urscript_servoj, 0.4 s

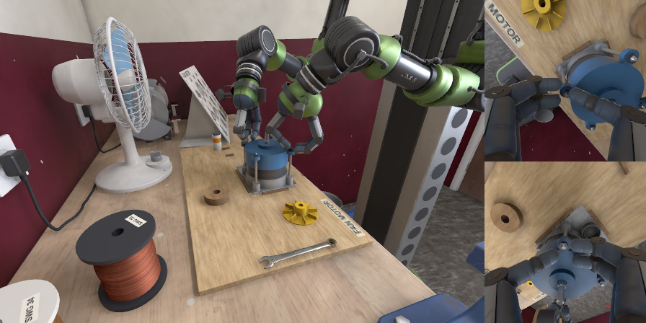R joints -26 13 97 18 -70 155, 542 43 111, 4 5 -100, -63 -77 -6, 14, tips 0 -16 130, 12 15 131, -12 15 131. L joints -5 -8 120 24 -73 149, 465 136 108, 6 -6 -100, 79 -61 9, 8, tips 0 13 128, 12 -13 130, -12 -12 130. Torso joints 749. Base. Camera 721 562 322, -27 -86 -44, -95 32 -3
servoj([-0.4526, 0.2188, 1.6891, 0.3149, -1.2156, 2.7023]) # right
rq_move(227) # right
set_thumb([0.000, -0.016, 0.130]) # right
set_index([0.012, 0.015, 0.131]) # right
set_middle([-0.012, 0.015, 0.131]) # right
servoj([-0.0915, -0.1447, 2.0937, 0.4149, -1.2778, 2.5944]) # left
rq_move(238) # left
set_thumb([0.000, 0.013, 0.128]) # left
set_index([0.012, -0.013, 0.130]) # left
set_middle([-0.012, -0.012, 0.130]) # left
set_torso([0.749])
set_base([0.000, 0.000, 0.0000])

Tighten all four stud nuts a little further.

servoj([-0.4521, 0.2196, 1.6882, 0.3151, -1.2155, 2.7018]) # right
set_thumb([0.000, -0.017, 0.130]) # right
servoj([-0.1655, -0.1823, 2.1297, 0.1702, -1.1614, 2.9210]) # left
rq_move(233) # left
set_thumb([0.000, 0.015, 0.129]) # left
set_index([0.012, -0.014, 0.131]) # left
set_middle([-0.012, -0.013, 0.131]) # left
set_base([0.000, 0.000, 0.0002])
